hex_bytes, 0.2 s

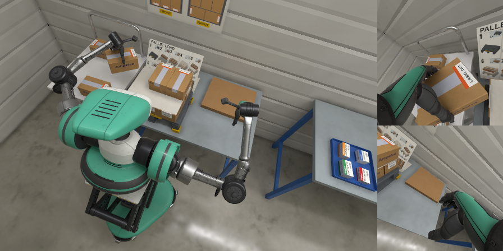R 329 793 542, 0 100 -1, 41 1 91, 80, tips 15 -1 125, 21 94 126, 4 94 125, -12 95 122, -27 96 107. L -336 886 1017, 1 100 1, 41 1 -91, 96, tips 15 16 121, 22 -112 120, 4 -111 123, -12 -111 119, -28 -104 102. Base. Camera 1160, 9 85 51, 99 -11 0

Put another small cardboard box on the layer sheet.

8008008008008008002AA8008008008008008008008008008008008008008008008E18E56CC7F2807636000800800800800800800800800800800800800800800800800800800
